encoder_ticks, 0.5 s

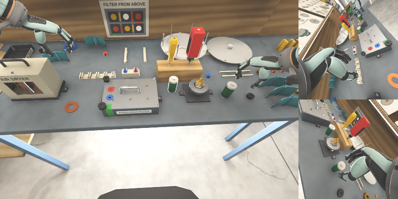R joints 59 100 -57 113 113 -47 10, 477 -355 981, 0 1 -100, 86 50 1, 41, tips 12 12 104, 20 66 105, 5 66 105. L joints 79 73 -56 84 137 -82 -13, 563 261 1053, 0 0 -100, -45 89 1, 40, tips 13 -13 105, 20 -66 105, 5 -66 105. Torso joints 232. Base. Head -3 46. Camera 144 -4 1347, 59 -3 -81, -5 -100 1
2715,3191,1395,3331,3334,1517,2158,41,12,12,104,20,66,105,5,66,105,2952,2873,1412,2999,3611,1115,1900,40,13,-13,105,20,-66,105,5,-66,105,232,0,0,2048,2016,2570

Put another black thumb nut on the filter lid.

2587,3116,1417,3070,3635,1469,1626,41,12,12,104,20,67,105,5,66,105,2952,2873,1412,2999,3612,1115,1900,41,13,-13,105,20,-66,105,5,-67,105,232,0,0,2048,2017,2570
